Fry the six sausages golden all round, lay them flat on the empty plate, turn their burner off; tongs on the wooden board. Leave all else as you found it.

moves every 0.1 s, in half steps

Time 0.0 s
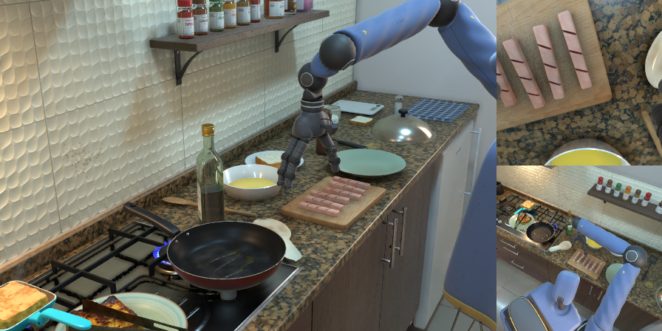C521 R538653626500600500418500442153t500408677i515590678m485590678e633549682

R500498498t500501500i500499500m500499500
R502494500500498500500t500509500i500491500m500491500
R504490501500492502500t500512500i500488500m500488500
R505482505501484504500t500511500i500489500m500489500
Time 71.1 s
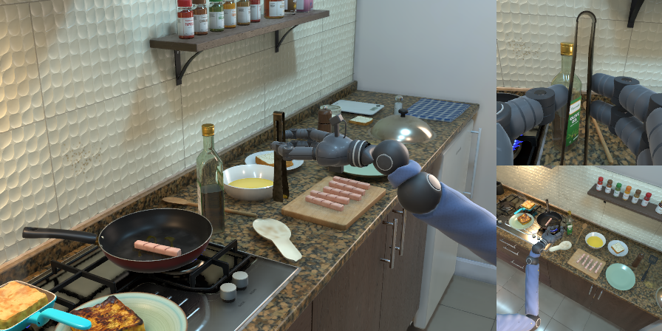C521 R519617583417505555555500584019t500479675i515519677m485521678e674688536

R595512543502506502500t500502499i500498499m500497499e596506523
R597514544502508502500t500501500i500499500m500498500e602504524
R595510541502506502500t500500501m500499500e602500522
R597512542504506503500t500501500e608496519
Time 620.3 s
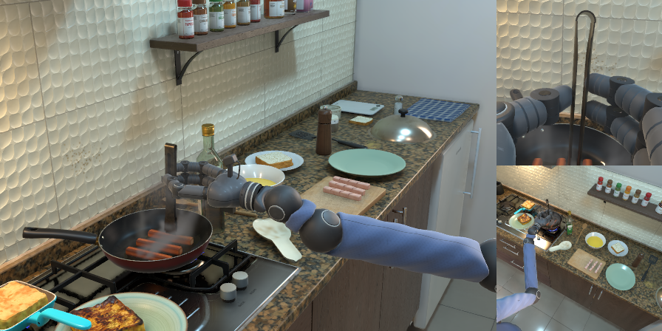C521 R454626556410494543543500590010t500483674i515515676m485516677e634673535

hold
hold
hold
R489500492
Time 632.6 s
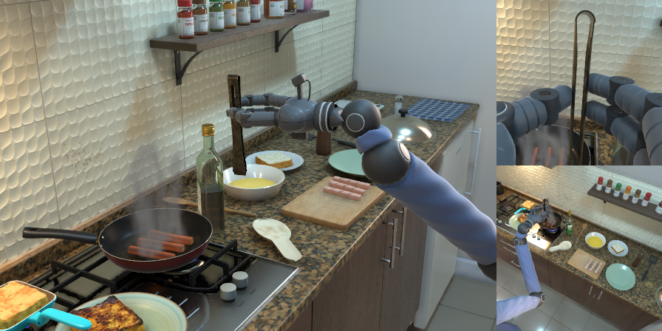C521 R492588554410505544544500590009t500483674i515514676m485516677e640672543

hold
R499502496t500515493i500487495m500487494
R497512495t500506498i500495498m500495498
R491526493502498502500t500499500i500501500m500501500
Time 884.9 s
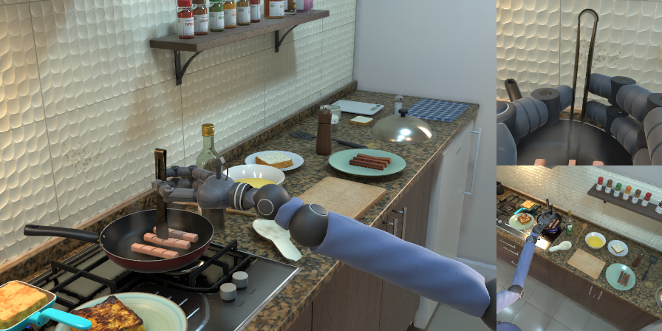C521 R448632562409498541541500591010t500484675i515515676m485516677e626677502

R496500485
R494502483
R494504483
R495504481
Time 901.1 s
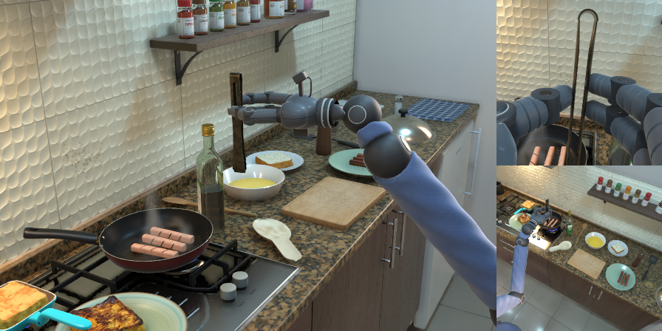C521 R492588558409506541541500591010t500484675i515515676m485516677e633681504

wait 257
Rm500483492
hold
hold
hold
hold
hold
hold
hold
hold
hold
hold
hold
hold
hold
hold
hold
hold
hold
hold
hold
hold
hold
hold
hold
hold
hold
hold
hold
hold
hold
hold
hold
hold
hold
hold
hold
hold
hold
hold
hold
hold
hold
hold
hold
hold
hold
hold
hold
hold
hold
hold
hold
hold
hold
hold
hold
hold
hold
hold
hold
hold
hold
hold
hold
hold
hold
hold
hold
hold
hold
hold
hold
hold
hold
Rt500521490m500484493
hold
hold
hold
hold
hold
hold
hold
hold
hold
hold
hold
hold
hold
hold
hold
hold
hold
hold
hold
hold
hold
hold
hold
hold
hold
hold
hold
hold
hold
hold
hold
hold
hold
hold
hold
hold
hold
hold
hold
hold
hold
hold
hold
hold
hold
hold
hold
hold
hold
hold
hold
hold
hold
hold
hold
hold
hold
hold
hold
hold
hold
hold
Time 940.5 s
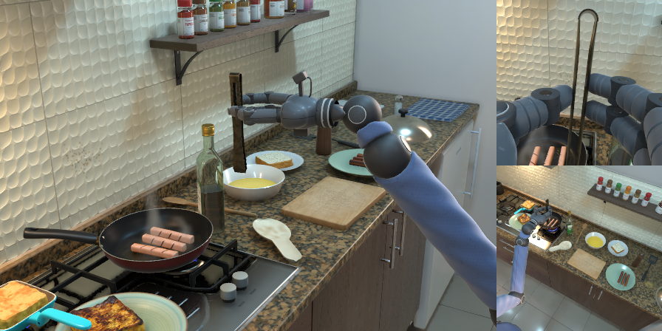C521 R492588558409506541541500591010t500484675i515515676m485516677e633681504

R489506494
R475516490502500500500
R454534485504500503500
R436548481501500504500
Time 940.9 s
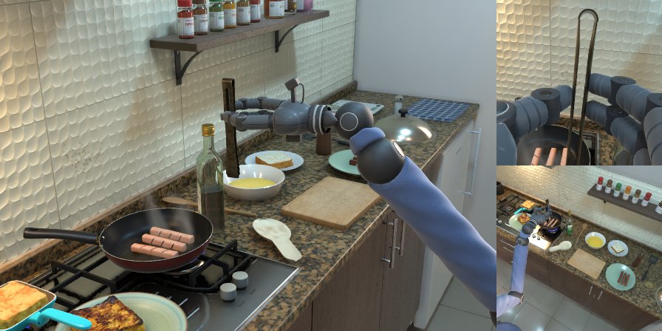C521 R487593557409505541541499591010t500484675i515515676m485516677e633681503

R424556479501500504500
R422556479503500505500e489494488
R422560479503500505500e487492494
R422560479501500506500e483490492
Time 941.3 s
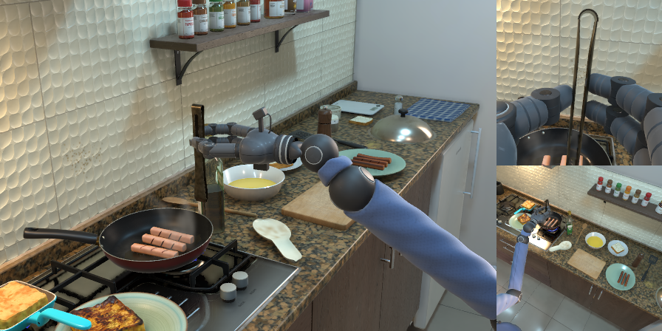C521 R469606554409501542542499591010t500484675i515515676m485516677e631680499

R422558479501500504500e477488491
R422560477501500504500e473484492
R424560479501500504500
R430556484501500504500
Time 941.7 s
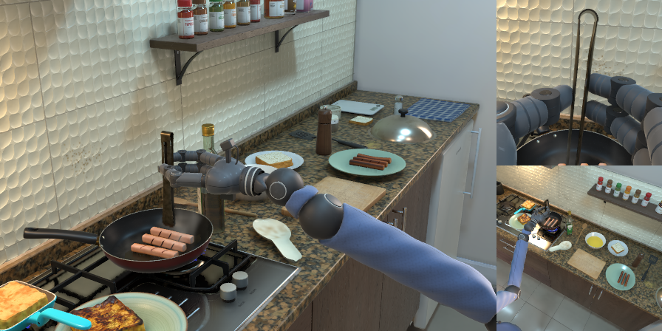C521 R452619550409498542542500591010t500484675i515515676m485516677e626677497

R447550493
R467540502
R488530502
R498524500
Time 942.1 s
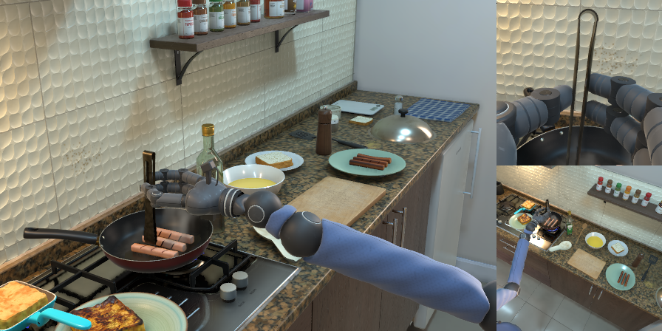C521 R443628550409496542542500591010t500484675i515515676m485516677e622675496

R503516496
R501506496
hold
R499500496
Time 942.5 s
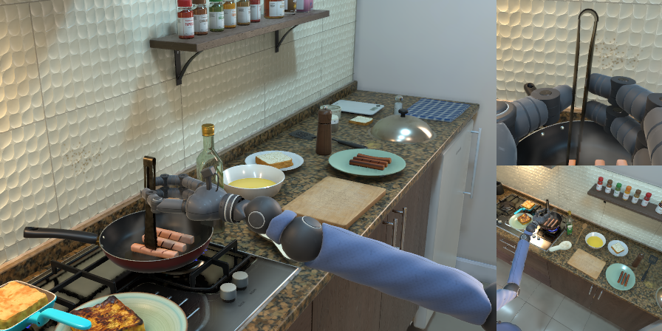C521 R443632550409496542542500591010t500484675i515515676m485516677e623676496

R497500492
R496500485
R496502483
R496504483
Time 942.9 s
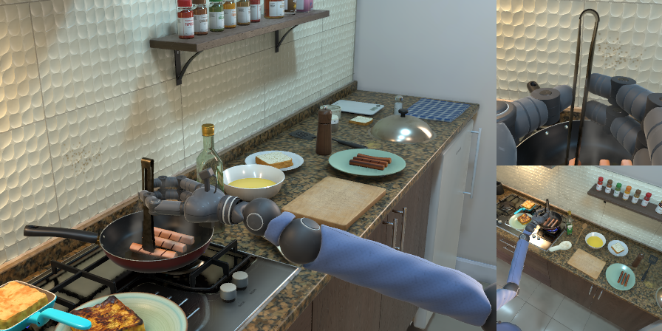C521 R443632548409496542542500591010t500484675i515516676m485516677e622675494

R496502485502500500500
R494496485
R496482485
R501468490e489492505
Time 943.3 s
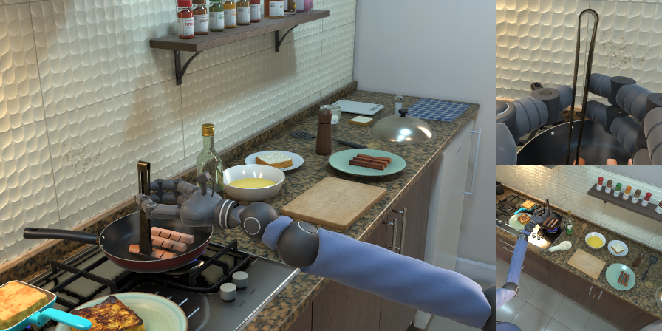C521 R441632545409496542542500591010t500484675i515516676m485516677e622675493

R516466502500504500500e495496505
R530474514500508500500
R543484522500510500500
R547488523500510500500
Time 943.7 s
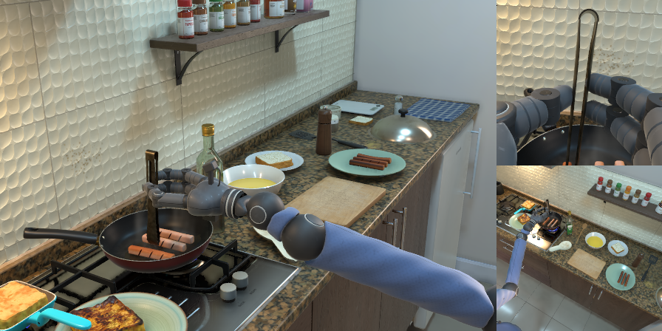C521 R447627548411497546546500589010t500484675i515516676m485516677e623676493

R532492515
hold
hold
hold
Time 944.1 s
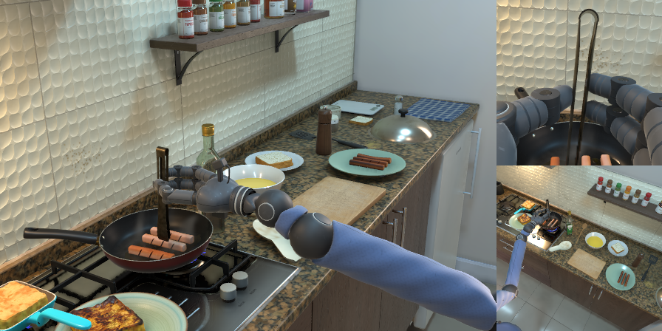C521 R451626550412497548548500588010t500484675i515516676m485516677e625677492

R501498510i500484493m500485494
R501500524
R499504536
R499506538
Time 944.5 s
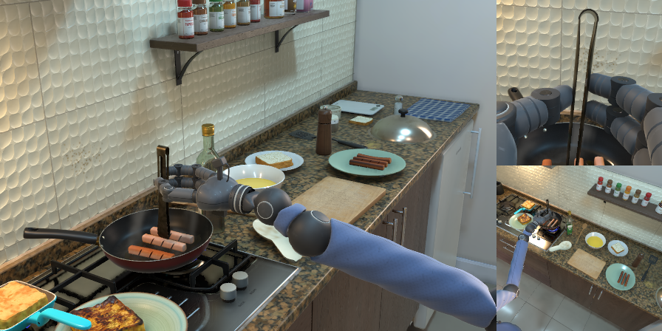C521 R450627555412496548548500588010t500484675i515516676m485516677e625677495

R499512522
R501518504e502502512
R503514496
R503506496
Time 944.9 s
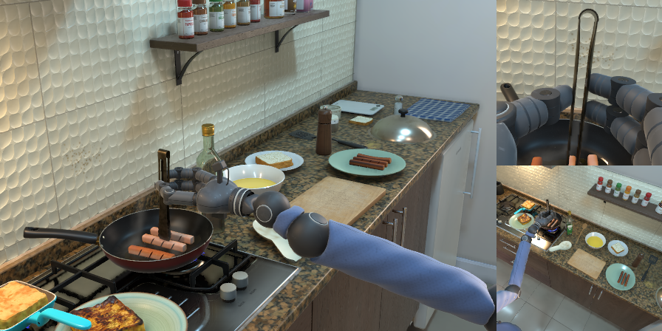C521 R450631559412496548548500588010t500484675i515516676m485516677e626678497

R501504496
R499500496
R497500492
R496500487
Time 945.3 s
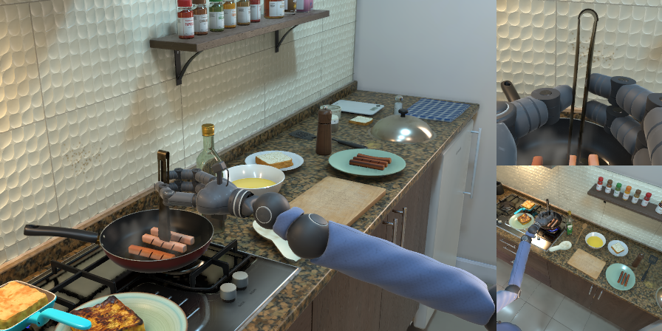C521 R450631558412496548548500588010t500484675i515515676m485516677e626677497

R494500483
R492502483
R492504483
R494502483
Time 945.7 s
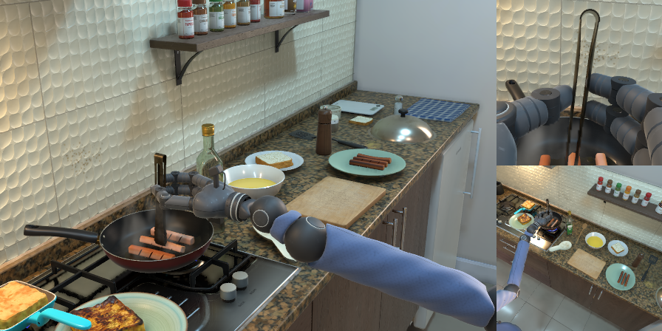C521 R448632555412496548548500588010t500484675i515516676m485516677e625677495

R496484485
R499468490
R512466504
R524474515
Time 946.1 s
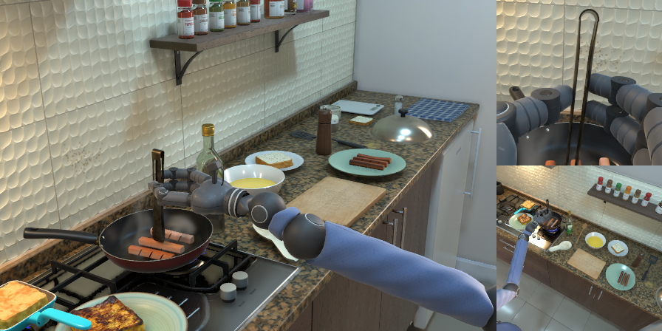C521 R448629554412496548548500588010t500484675i515516676m485516677e623676494

R533482525500498500500e520510527
R535490527
R524496519500498500500
hold
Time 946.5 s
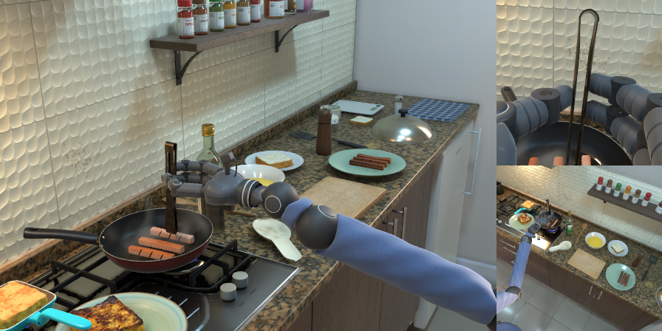C521 R454627559412497547547500588010t500484675i515516676m485516677e628679498

R503494496
hold
R500496498
R499498510
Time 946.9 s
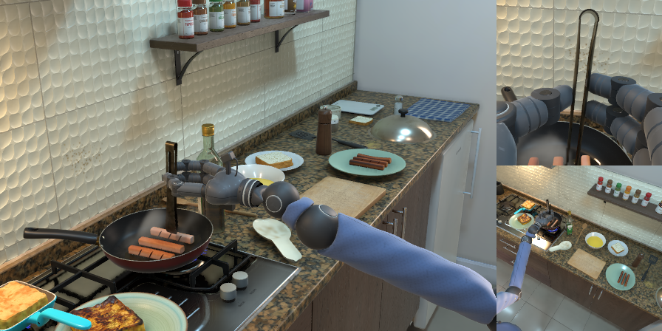C521 R454627560412497547547500588010t500484675i515516676m485516677e628679499

R499500524
R497502534
R495506536
R499514524
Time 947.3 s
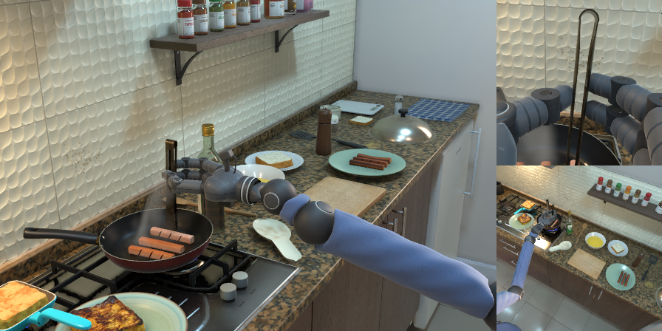C521 R453628567412497547547500588010t500484675i515516676m485516677e627678502

R501518506
R503514496
R503508496
R501504496
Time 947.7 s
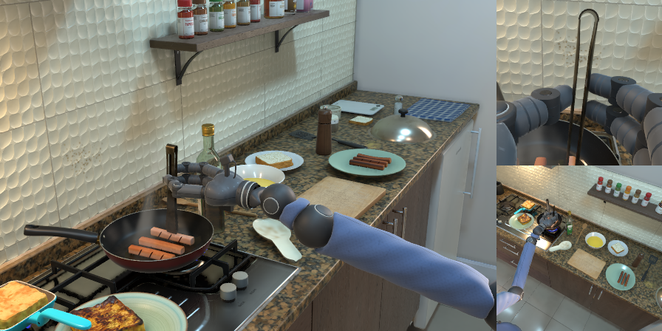C521 R453631568412497547547500588010t500484675i515516676m485516677e628678503

R499500496
R497498492
R496498487
R494502483
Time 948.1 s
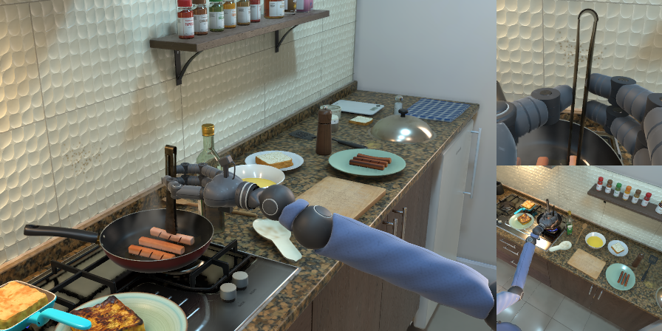C521 R453631567412497547547500588010t500484675i515516676m485516677e628678502

R494504483
R494504483
R494498483e494496503
R496482485e491494505
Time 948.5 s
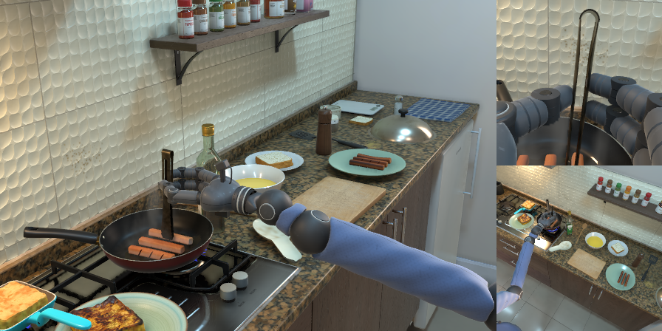C521 R451633564412497547547500588010t500484675i515516676m485516677e627678501

R499466492
R502450498
R506442503
R514452500
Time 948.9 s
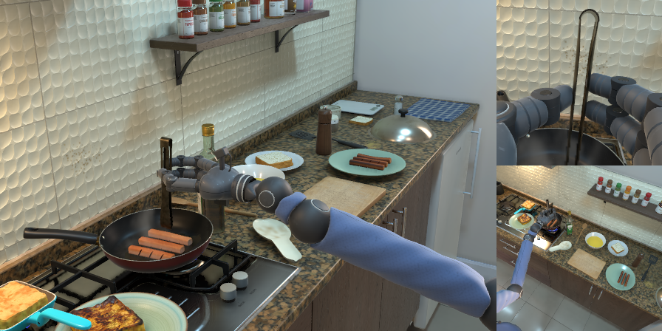C521 R451624564412497547547500588010t500484675i515516676m485516677e625676501

R527462494500500498500
R548456487
R568438479498498498500e522514499
R578430476497498495500e522514499
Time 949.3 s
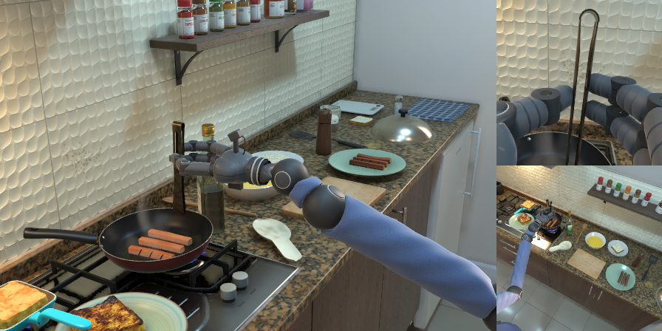C521 R461614561411499546546500589010t500484675i515516676m485516677e628679500

R580428477499500496500e517510496
R582424475499500496500e513508496
R580426475499500496500e506504497
R578430476499500496500e503502496
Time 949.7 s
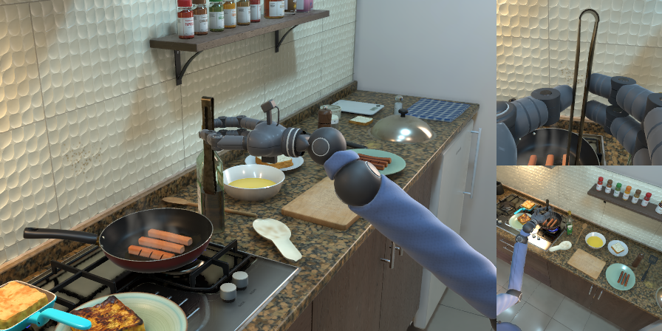C521 R478599557411502546546500589010t500484675i515516676m485516677e631681499

R573434480499500496500e496498497
R555450483498500498500e494496499
R534466489
R515482492
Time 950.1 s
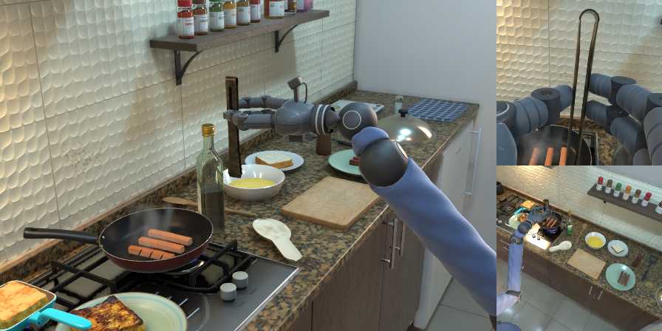C521 R491589554411505545545500589010t500484675i515516676m485516677e631681499

hold
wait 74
Ri500483493
hold
hold
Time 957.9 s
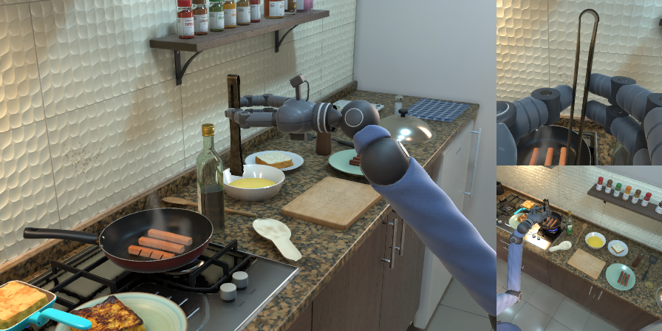C521 R491588553411505545545500589010t500484675i515516676m485516677e631680498

hold
hold
hold
hold
hold
hold
hold
hold
hold
hold
hold
hold
hold
hold
hold
hold
hold
hold
hold
hold
hold
hold
hold
hold
hold
hold
hold
hold
hold
hold
hold
hold
hold
hold
hold
hold
hold
hold
hold
hold
hold
hold
hold
hold
hold
hold
hold
hold
hold
hold
hold
hold
hold
hold
hold
hold
hold
hold
hold
hold
hold
hold
hold
hold
hold
hold
hold
hold
hold
hold
hold
hold
hold
hold
hold
hold
hold
hold
hold
hold
hold
hold
hold
hold
hold
hold
hold
hold
hold
hold
hold
hold
hold
hold
hold
hold
hold
hold
Rt500520490i500482492m500486494
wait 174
Rt500519491i500481491m500485494
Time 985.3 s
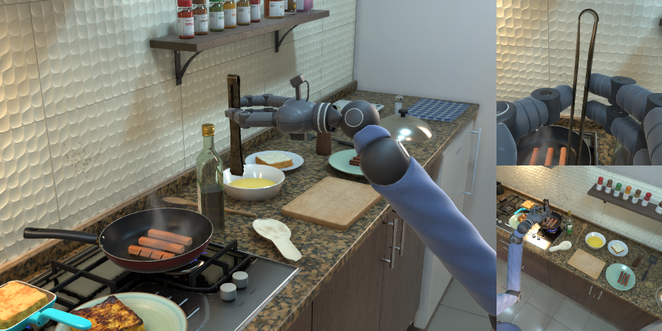C521 R491588553411505545545500589010t500484675i515516676m485516677e631680498

hold
hold
hold
hold
hold
hold
hold
hold
hold
hold
hold
hold
hold
hold
hold
hold
hold
hold
hold
hold
hold
hold
hold
hold
hold
hold
hold
hold
hold
hold
hold
hold
hold
hold
hold
hold
hold
hold
hold
hold
hold
hold
hold
hold
hold
hold
hold
hold
hold
hold
hold
hold
hold
hold
hold
hold
hold
hold
hold
hold
hold
hold
hold
hold
hold
Ri500482492m500484493
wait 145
Ri500483493
hold
hold
hold
hold
hold
hold
hold
hold
hold
hold
hold
hold
hold
hold
hold
hold
hold
hold
hold
hold
hold
hold
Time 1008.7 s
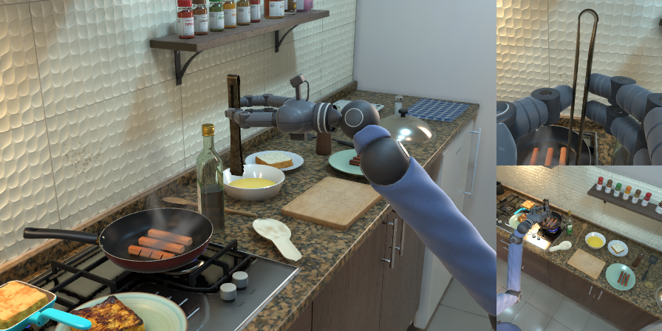C521 R491588553411505545545500589010t500484675i515515676m485516677e631680498

R491506495
R475516492
R453534487
R435548485502498502500
